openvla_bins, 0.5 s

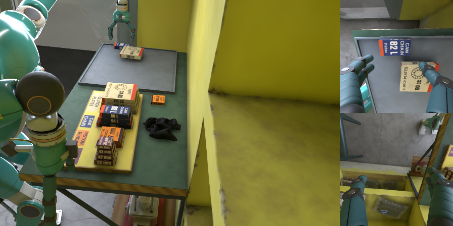R -226 162 591, -9 82 57, -11 -57 81, 126, tips 0 -75 146, 12 74 147, -12 74 147. L -256 -403 1544, -9 82 57, 99 14 -4, 99, tips 0 59 146, 12 -57 147, -12 -57 147. Base. Camera 654, 9 -82 -57

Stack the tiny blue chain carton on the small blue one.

128 128 128 128 128 128 255 128 128 128 128 128 128 128 128 128 125 126 146 129 122 122 200 128 128 128 128 128 128 128 128 128 128 128 128
